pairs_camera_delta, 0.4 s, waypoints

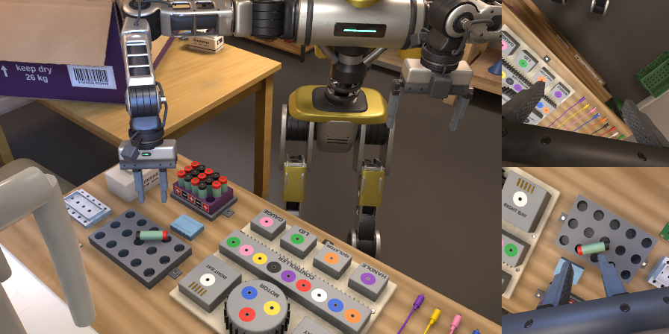R -209 62 976, 0 91 41, -100 3 -5, 36. L 331 -86 885, -1 79 62, 100 5 -5, 110. Base. Camera 797, 1 -79 -62

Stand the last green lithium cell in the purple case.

R: position x=+6 y=+17 z=+4 rotation rx=-11.9 ry=+17.2 rz=+15.7 | L: position x=+0 y=+0 z=+0 | base forward=+0 left=+0 turn_left=+0.0
